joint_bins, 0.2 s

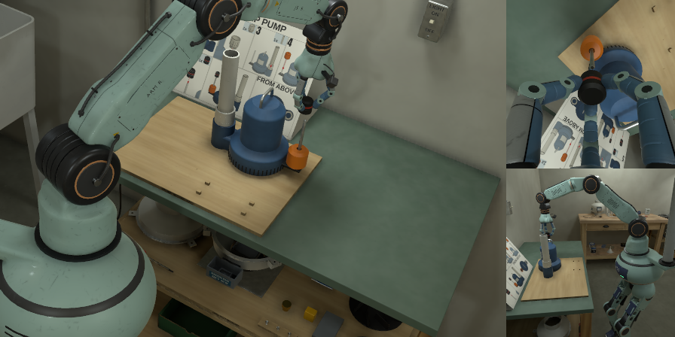R joints 35 40 66 4 69 -133, 499 -354 236, -1 0 -100, -11 99 0, 27, tips 0 -20 145, 20 11 146, -18 11 146. Torso joints 291. Base. Camera -870 -449 1157, 75 11 -65, 24 -96 11

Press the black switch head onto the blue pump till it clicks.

131 129 132 131 124 124 22 128 128 128 128 128 128 128 128 128 128 128 128 128
